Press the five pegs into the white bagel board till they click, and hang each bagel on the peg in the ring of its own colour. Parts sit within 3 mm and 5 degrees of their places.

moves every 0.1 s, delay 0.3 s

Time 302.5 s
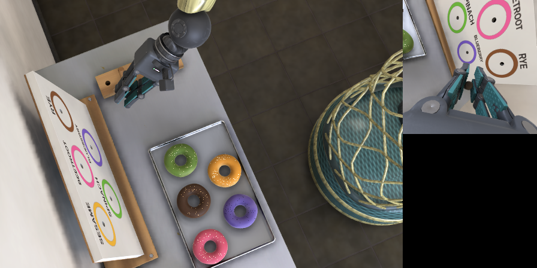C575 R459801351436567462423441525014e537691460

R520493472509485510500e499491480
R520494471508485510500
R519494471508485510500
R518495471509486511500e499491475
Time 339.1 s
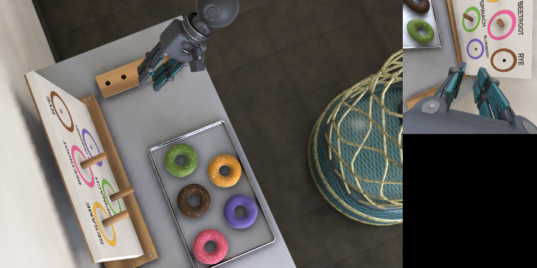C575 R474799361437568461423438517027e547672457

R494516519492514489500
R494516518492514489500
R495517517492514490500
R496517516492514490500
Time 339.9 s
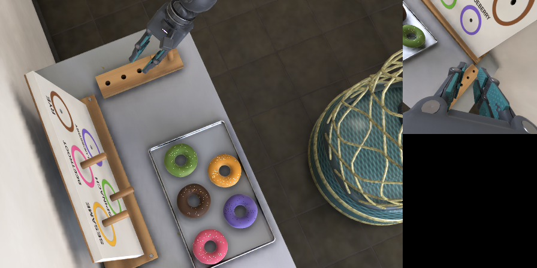C575 R469812377446577468426473561027e545679464

R501520512493512491500e496512505
R502518510494510493500e496512506
R502517509496506495500e497513508
R502512506499503498500
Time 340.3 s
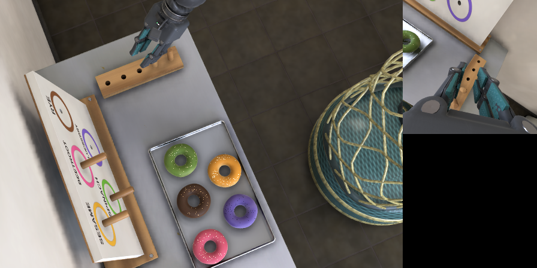C575 R468821383452582468437493577027e544685468

R501506503
R501500500500500500500
R501499499
hold
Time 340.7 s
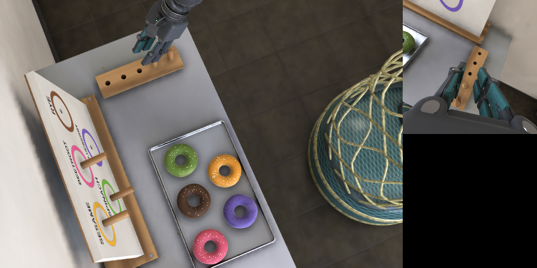C575 R469827387454583469444500583027e542690471

hold
hold
hold
hold
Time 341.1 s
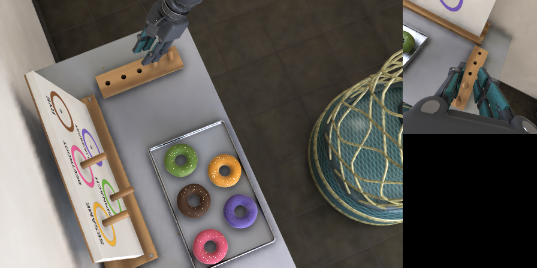C575 R469827387454583468444500583027e542690471

R500508499
R500518500
R500525501
R499526501
R500522500
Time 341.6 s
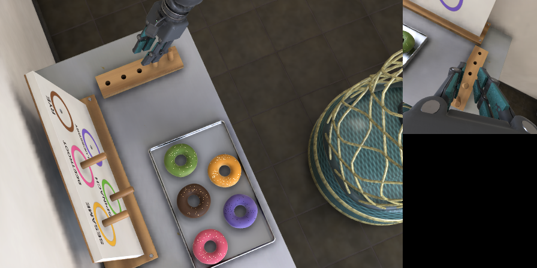C575 R469828387454583468444500583027e542692471

R501515499e496519507
R501507499e498512505
R501502500
hold
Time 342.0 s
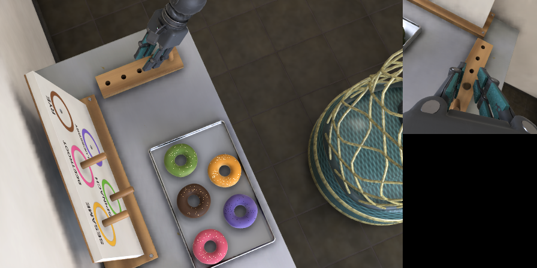C575 R468838387454583468444500583027e538702473

R501499500500500500472
R500499499
hold
hold
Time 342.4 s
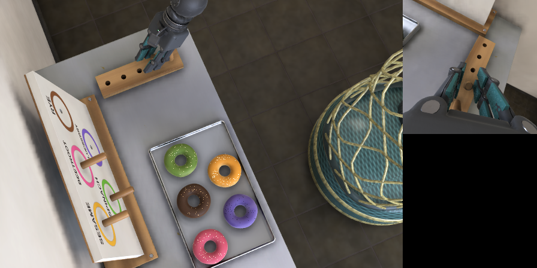C575 R469841387454583468444500583027e538705475

hold
hold
R501490500
R501479500
R501473498503496503500
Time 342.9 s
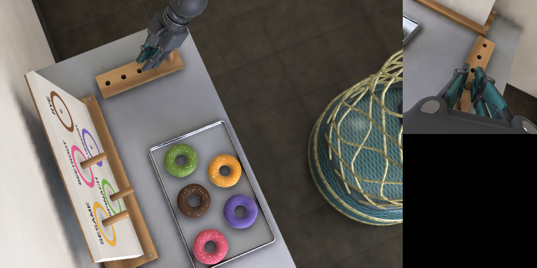C575 R469841387454583468444500583014e538705474

R501474496506491507500
R501477495508487509500e507486501
R502481494508486510500e506491503
R503484492508486510500
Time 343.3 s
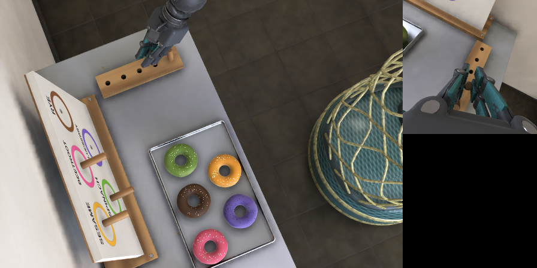C575 R469834387453582468442498581014e540698473

R503484489508486511500
R504486486508487511500
R504489485508487511500
R504491484508486510500
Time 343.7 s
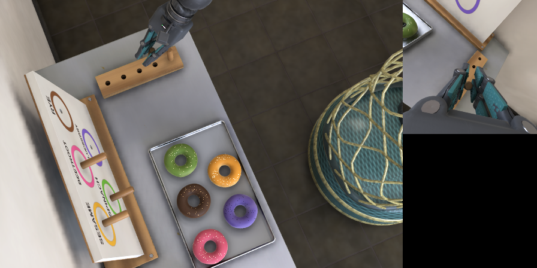C575 R469825385448579468428480567014e543692473

R503493483508486510500
R503495482508486510500
R504497481508486511500e495503492
R503498481508486511500e494505492
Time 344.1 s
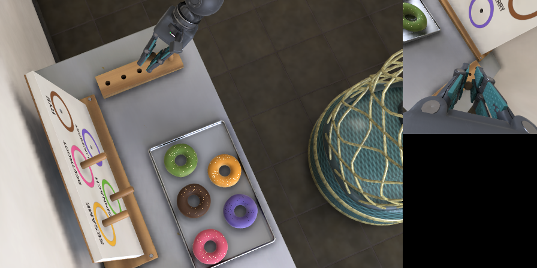C575 R471820379442574466421461548014e543690471

R503500481508487510500e493504490
R502500481508487510500
R502501481508486511500
R501502481508486511500
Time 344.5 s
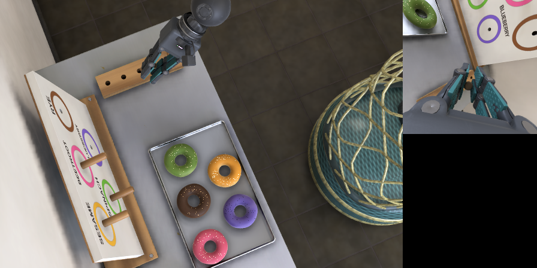C575 R472819371438569463421443525014e540690466

R500503482508486510500
R499503482508486510500
R499504481508486510500
R499504482508486511500e493507486
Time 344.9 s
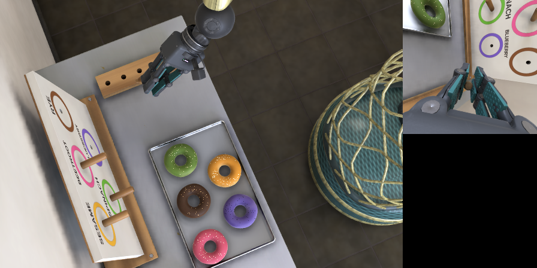C575 R473819362436564458429430502014e537691460

R498504482508486511500e493508486
R496505483508487510500e494505485
R495506483508487510500e494505485
R495505482508486511500
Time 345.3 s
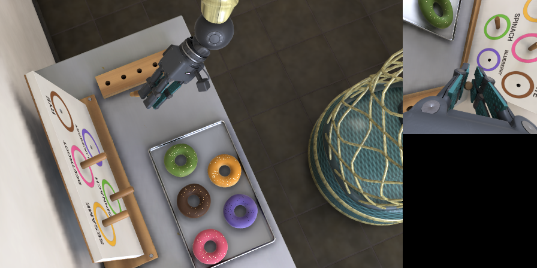C575 R472821354435560453443421478014e534693452

R494505483508486511500
R493506484508486510500
R491505485508486510500
R490505485508486510500
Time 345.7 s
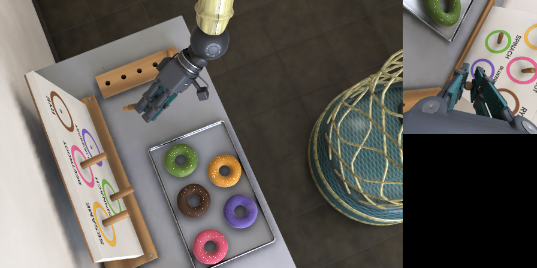C575 R470823348436557448459418461014e531695445

R490505486508487510500e495508489
R488504487508487511500e495509491
R487504488508487511500
R488504490507488509500
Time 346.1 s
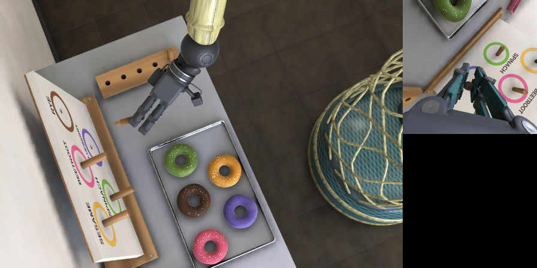C575 R466826340440554441485420442014e529698439

R489503492505490507500
R489502494504494505500
R489502495502496503500
R489502494501498501500
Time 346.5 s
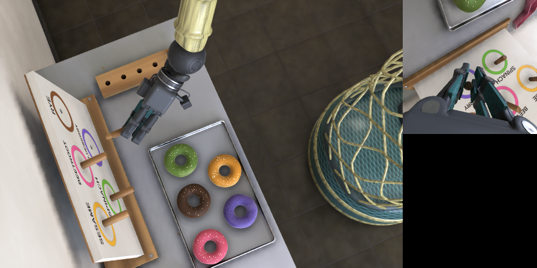C575 R461828335444552436509427433014e527701435

R490501495
R494500497
R498500499
hold
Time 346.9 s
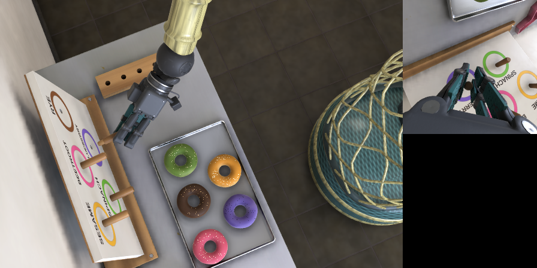C575 R456829333446552434517430431014e526705434

hold
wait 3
R497500497e499504500
R493501496e498506497
R491502496e498506497
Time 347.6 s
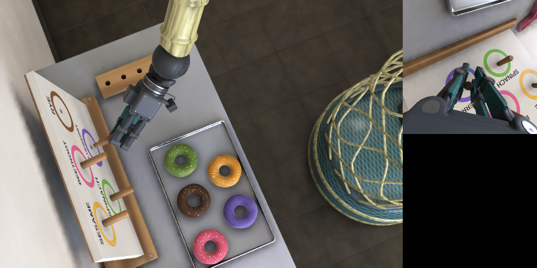C575 R454829332446552434517430431014e525705433

R491501496e498506498
R492501496e498506498
R491501495e498506498
R489501494e498507497
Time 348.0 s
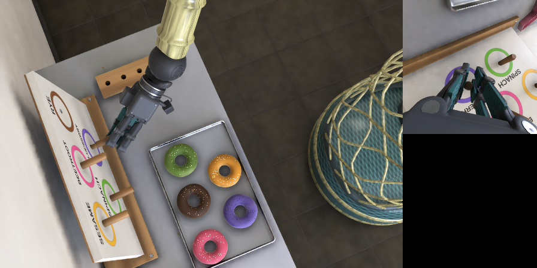C575 R451830331446552434517430431014e525707433

R488502494e498508498
R489501495e498507498
Re499504500
R491501496500501501500
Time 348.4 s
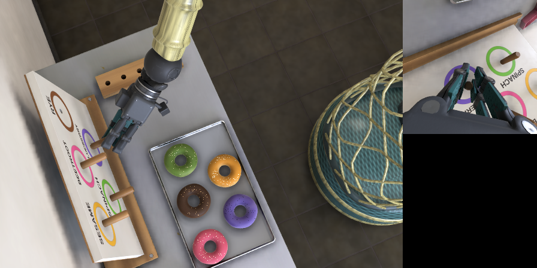C575 R449830330446552434517430431014e524709432

hold
hold
R493501496
R496500497
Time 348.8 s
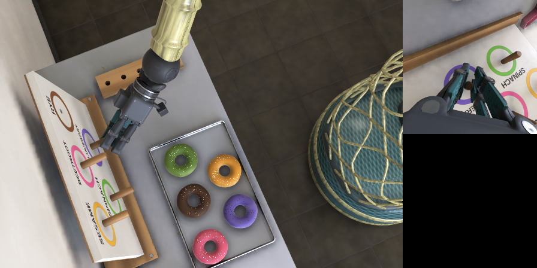C575 R448830330446553434517430431014e524710432

R499500498
R501499499
R502499499
Re500502505
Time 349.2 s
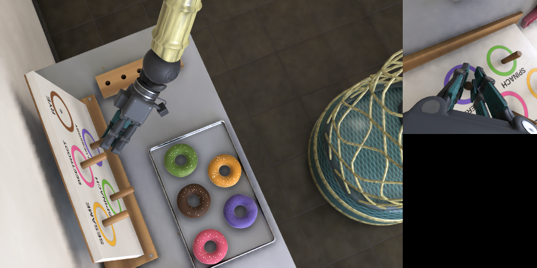C575 R448830330446552435516430430014e524709431

hold
hold
R502499500500499500513
hold
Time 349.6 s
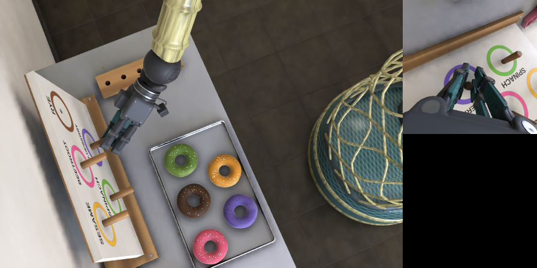C575 R448830330445552435516430430014e524709431

hold
hold
R501500500
R509498504
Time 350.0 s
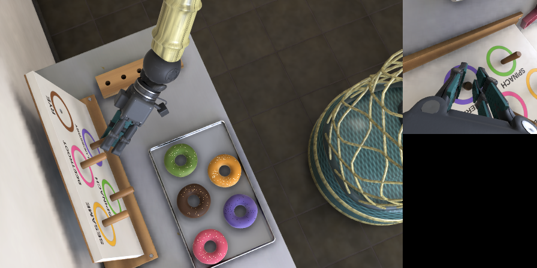C575 R449830330446553435517430430022e524709432

R520496508500501500500
R529493512499503498500
R533492514497505495500
R529493514495509491500e507483510
